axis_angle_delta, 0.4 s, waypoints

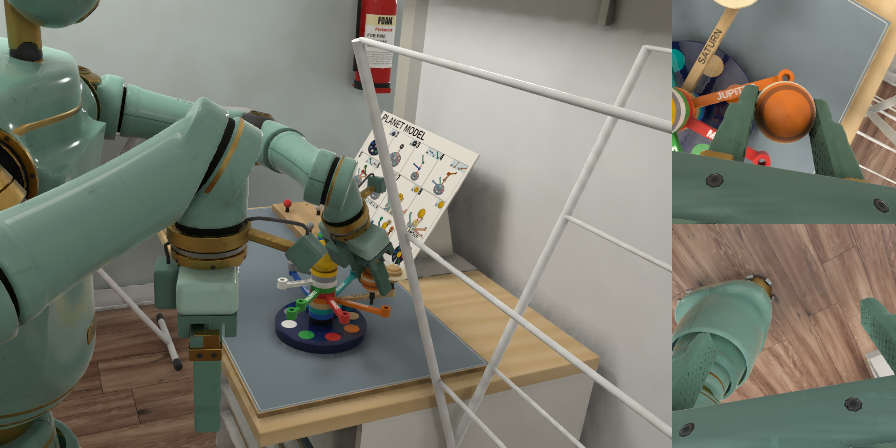R 338 -367 245, 0 0 -100, 0 -100 0, 110. L 582 34 141, 42 25 -87, 51 -86 0, 39. Base. Camera 353 -890 601, 16 92 -36, 99 -15 7

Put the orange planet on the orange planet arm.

left position: 0.9 0.5 -0.1; gripper: 2.9
base: 0.0 0.0 0.0
